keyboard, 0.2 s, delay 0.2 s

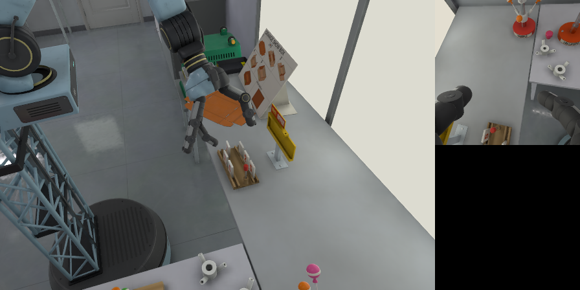R 14 484 574, 43 75 -50, -88 22 -42, 90, tips 0 -61 176, 30 123 158, 0 52 178, -30 123 158. Base. Camera 844, -3 68 73, 100 4 0

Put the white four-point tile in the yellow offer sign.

> a5 f11 x22 thumb 0 2 0 index 0 -4 2 middle 0 -15 -2 ring 0 -4 2
